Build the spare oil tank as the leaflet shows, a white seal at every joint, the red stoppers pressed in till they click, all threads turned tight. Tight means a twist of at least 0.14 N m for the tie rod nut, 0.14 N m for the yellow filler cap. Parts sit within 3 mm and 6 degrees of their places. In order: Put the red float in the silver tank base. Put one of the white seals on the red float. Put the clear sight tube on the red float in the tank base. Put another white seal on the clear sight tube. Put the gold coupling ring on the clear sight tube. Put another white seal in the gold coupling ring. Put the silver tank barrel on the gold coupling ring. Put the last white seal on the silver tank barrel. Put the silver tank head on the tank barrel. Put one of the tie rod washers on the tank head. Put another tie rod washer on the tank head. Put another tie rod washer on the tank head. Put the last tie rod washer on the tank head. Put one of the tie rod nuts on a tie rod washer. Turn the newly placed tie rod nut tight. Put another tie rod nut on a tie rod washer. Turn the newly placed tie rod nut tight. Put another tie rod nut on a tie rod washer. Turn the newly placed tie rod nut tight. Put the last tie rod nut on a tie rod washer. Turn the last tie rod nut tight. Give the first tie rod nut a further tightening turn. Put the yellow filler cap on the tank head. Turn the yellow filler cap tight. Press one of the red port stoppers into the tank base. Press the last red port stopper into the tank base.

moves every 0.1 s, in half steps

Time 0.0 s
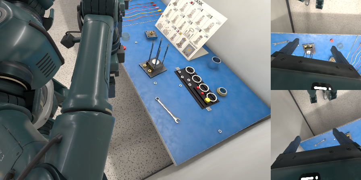C557 R486594318500600501478500597110e483553243 L486600394499600500478499597110e445562454

hold
B500502500
B499506500
B497512500
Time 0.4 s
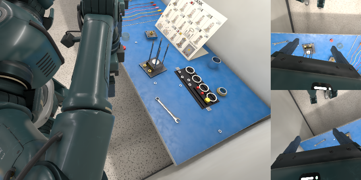C557 R485595318500600501478499597110e483553244 L486600395499600501478499597110e445562455

B496519500
B495525500
B494530500
B494533500
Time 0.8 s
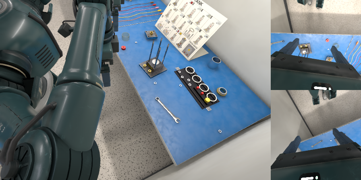C557 R481595327500600501478499597110e479553253 L482601404499600501478499597110e440562463

B493535500
B493536501
B493536501
B493535500
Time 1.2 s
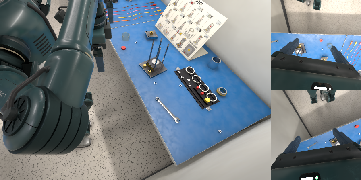C557 R474594343500600500477500597110e473553267 L475600420499600500478499597110e434562477

B493533500
B494530500
B495525500
B496519500
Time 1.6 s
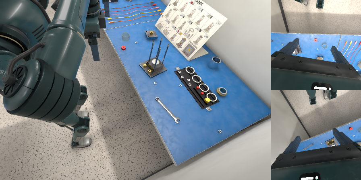C557 R469594354500600500477500597110e467553279 L470601431499600500478500597110e429562489

B498513500
B499507500
hold
hold
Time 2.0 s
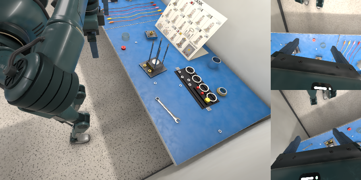C557 R468594357500600500477500597110e466553282 L469601434499600500478500597110e427563493

R498504495499500502500 L498500499500498500460
R488520480498502513500 L494506508498486504460
R477538461494502526500 L488512519496472507460
R469550446492504534500 L486514522496464507460
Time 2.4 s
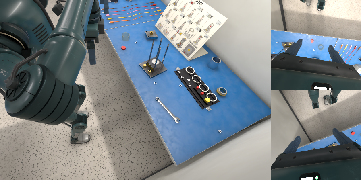C557 R465600351488599498479500598110e466557279 L467602436496600499465500594084e426563494

R466558440492504538500 L486512522496462507460
R459562439492502538500 L487510520495462509464
R457564440492502538500 L490510520495460509500
R455568439492502538500e474548458 L494508521494460508500
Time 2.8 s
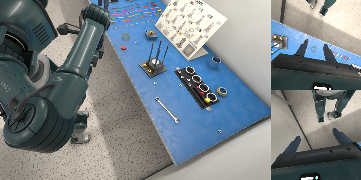C557 R458611340465593493481500598110e463568270 L465604440492600495443500582053e422566498

R451574437492502541500e470548458 L494506520494462508500
R449576438493500539500 L495504518492462507500
R446578439493500537500 L498504517492462507500
R447578441492498534500 L503504517492462507500
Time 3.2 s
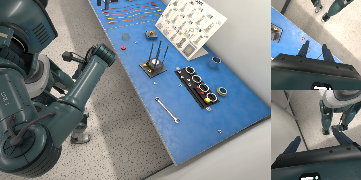C557 R448627327440579489481500598110e456579262 L464605443490599487422500563044e417568501

R446578443493498532500 L503502515490462506500e478504511
R445580445494498529500 L505500516490462506500e476502512
R441582448495498527500 L505498516491462504500
R442582450494498524500 L508498515489462503500
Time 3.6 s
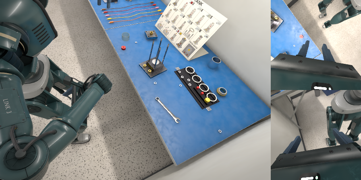C557 R436644316424564485480500598110e450587257 L465605447490597478408500539044e413569503

R443584453495498522500 L511500517489462503500
R444582456495498518500 L514498516489462503500
R442582459496496516500e503524504 L513496514490462502500
R441584461496496516500 L515496514488462501500
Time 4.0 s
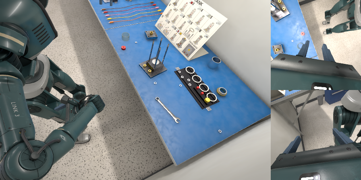C557 R422664305415549481478500598110e448593257 L468605450497594467400500509044e408571506

R441586461495496513500e506540510 L518496518489462499500
R440586463496498512500e502546510 L520496517489464499500
R439586466497498510500e499550511 L520496517489464499500
R439588471498496508500e501556516 L520496517489462499500
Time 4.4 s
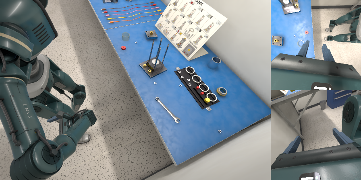C557 R411680299412542479477500597110e449602259 L471604453506592461401500485044e404572507

R438588473497496505500e503556520 L524496519490462497500
R439588475499498502500e498558521 L526496520490462497500
R439590475499498502500e488562519 L526496520489462495500
R437590479e485566524 L528496521489462495500
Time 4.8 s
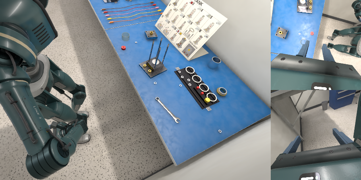C557 R396701293410538476475500597110e449615264 L477603458521588458411500455044e399574509

R438590482501498498500e487564529 L527494523491462495500
R437592483e485562533 L530494524492462494500
R436592485503500495500 L530496524492462494500
R436592490502500492500 L531496527492462494500
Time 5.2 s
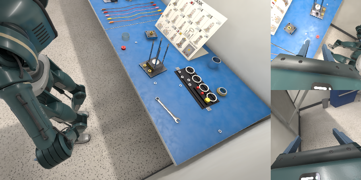C557 R384718290411539476474500597110e445629271 L483602462534585460424500435044e396575510

R437592490502500492500 L533496528493462492500
R436594494503500490500 L535498529493462492500
R437594497504500488500 L534498531493462492500
R437594499503502486500 L535498533496462491500
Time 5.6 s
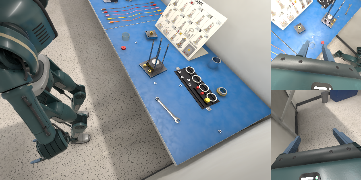C557 R369740289414545478475500597110e436643279 L491602469551580469448500415044e394576510

R438594502503502486500 L535500533496462491500
R437592504504502484500 L532500530497464492500
R443588507505502482500 L527500527496470494500
R453570503503502486500 L517498515498482495500
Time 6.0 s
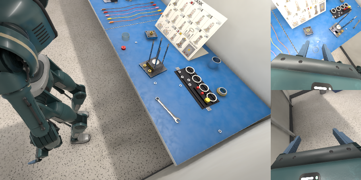C557 R355758290418554481477500597110e421655290 L497602475561577480469500405044e394576510

R468550501503502490500
R486526502
R496510500 L500500500
hold
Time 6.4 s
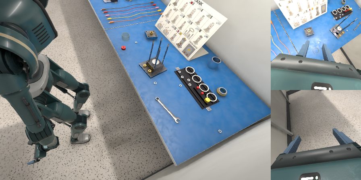C557 R352763290420557482478500597110e413658296 L497602475562576481470500404044e394576510

hold
hold
B506500497
B516498493
B528496487
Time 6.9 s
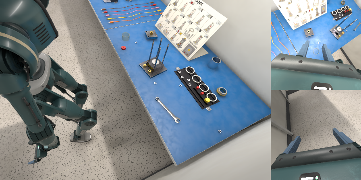C557 R354763291420557482479500598110e415658296 L500601475562576481470500405044e398576510

R502500501500500500500 B540493482
B549492478
B557490474
B562489471
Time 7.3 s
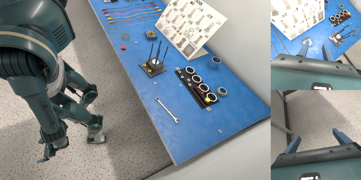C557 R366763293419557487483500599110e429658295 L522601470561576477465500406044e426576510

B566488470
B567489470
B566489470
B563489471
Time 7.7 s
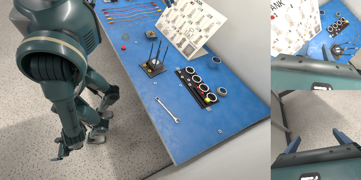C557 R387763296418557494492500600110e450658292 L558602458558576472457500410044e466576507

B558490473
B550491477
L498498501500500500500 B541493481
B531495485
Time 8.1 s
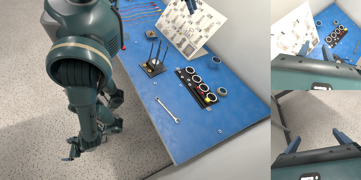C557 R406763297418557500500500600110e466658288 L590602445556577468450500414044e497576501

B520497490
hold
hold
hold
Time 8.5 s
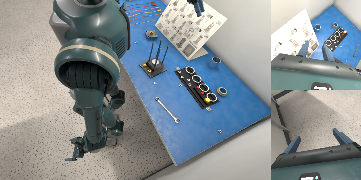C557 R410763297418557502502500600110e470658287 L596602441555577467448500415044e504576500

R500504500e500504500 L500504500 B501500500
R502518500e500518500 L502520499e500518500
R500536500e500536502 L502538500e500534500
R500548500e496548507 L500548502e500546500
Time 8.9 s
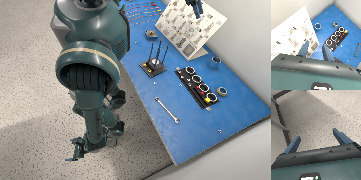C557 R410765297418557502502500600110e470662288 L596604441555577467448500415044e504579500

R500550500e496548509 L500546502e500546500
R500542500e500542500 L500542500e500544500
R500530500e507532487 L500528498e500534498
hold
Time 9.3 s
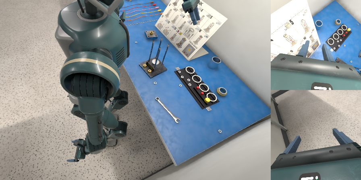C557 R410775297418557502502500600110e470671288 L596614441555577467448500415044e505588500

L500500500
hold
hold
hold
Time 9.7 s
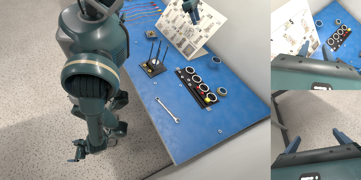C557 R410776297418557502502500600110e470671287 L596614442555577467448500415044e505589500

E506502
E526509
E556519
E581528
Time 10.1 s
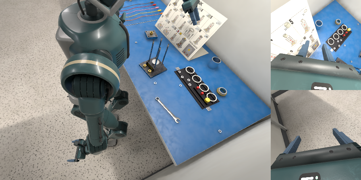C557 R410776297418557502502500600110e470671287 L596614441555577467448500415044e505589500

E589531
E573526
hold
hold
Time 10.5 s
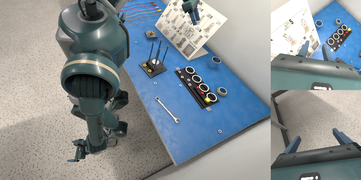C557 R410776297418557502502500600110e470671287 L596614442555577467448500415044e505589500

hold
hold
hold
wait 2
L488506483498514499500
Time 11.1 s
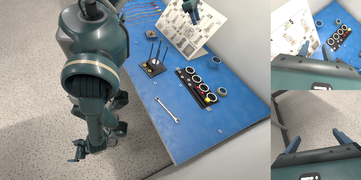C557 R410776297418557502502500600110e470671287 L596614441555576466447500415044e505589500

L474512468498530499500
L462518463497538498500
L459520468497540498500
L454522475497540498500
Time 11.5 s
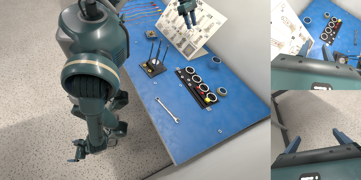C557 R410776297418557502502500600110e470671287 L588618434545575451426500432044e502591501

L450522479497540498500
L448524482497538498500
L448524485497540498500
L447524487497540498500
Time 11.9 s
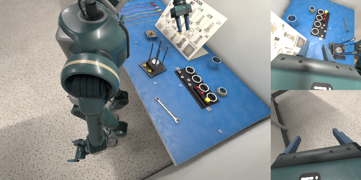C557 R410776297418557502502500600110e470671287 L577623431530573438410500456044e498594503

L447524487497540498500
L447524490497540500500
L448524492497540500500
L446524494497540500500
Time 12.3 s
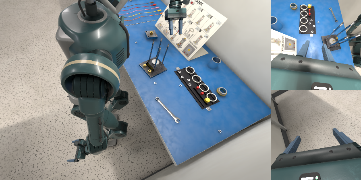C557 R410776297418557502502500600110e470671287 L566628428511571430401500484044e495596504

L444524494496540499500
L445524496496540499500
L445526496497540500500
L444524497497540500500
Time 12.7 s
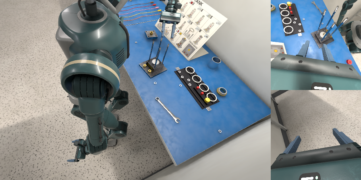C557 R410776297418557502502500600110e470671287 L554633428491569428401500512044e494598504

L444524497497540500500
L444524500497540500500e506500499
L445524503496540502500e508500499
L445524503498540503500e508502499
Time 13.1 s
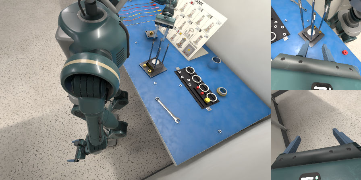C557 R410776297418557502502500600110e470671288 L542638428470567432408500540044e495598504

L445526503499540502500e511506499
L446524504499540502500e510504497
L447524507498538503500e510504497
L445524508498540503500e512504497
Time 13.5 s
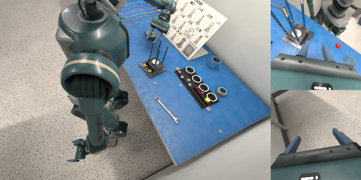C557 R410776297418557502502500600110e470671288 L531642429451565442423499564044e497599503

L445524508498540503500
L447524510498540503500
L446524511498540503500
L445524513498540503500
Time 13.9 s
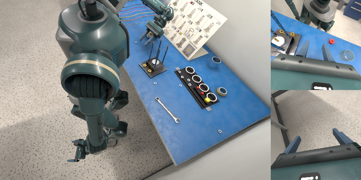C557 R410776297418557502502500600110e470671287 L520647431434562457446500584044e499601502

L447524512499540502500
L449522514500540503500
L449522517499540504500
L450524519499540504500
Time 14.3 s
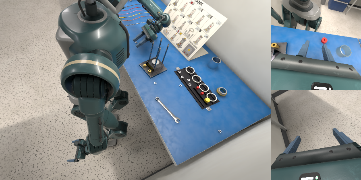C557 R410776297418557502502500600110e470671287 L510651434424561475468500595044e502602501

L450524519499540504500
L451522521500538503500
L454522520500538503500e515506494
L457520520500536503500e516504492
